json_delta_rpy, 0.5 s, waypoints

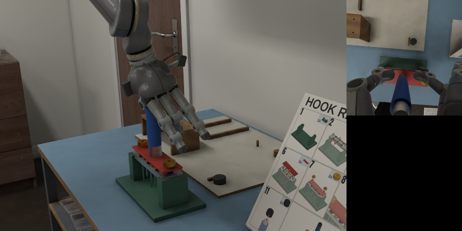R 517 -204 160, 28 -1 -96, -5 -100 0, 42, tips 0 -34 158, 30 123 159, 0 31 160, -30 124 158. Base. Camera -24 -1138 540, 49 82 -31, 85 -53 -5

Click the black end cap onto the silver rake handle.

{"arm": {"position": {"x": 71.6, "y": -28.0, "z": -8.1}, "rotation": {"roll": -4.8, "pitch": 6.0, "yaw": 25.0}, "thumb": {"thumb_x": 0.0, "thumb_y": -0.1, "thumb_z": -0.7}, "index": {"index_x": 0.0, "index_y": 3.4, "index_z": -3.5}, "middle": {"middle_x": 0.0, "middle_y": 0.1, "middle_z": -0.1}, "ring": {"ring_x": 0.0, "ring_y": 0.6, "ring_z": -0.3}}}
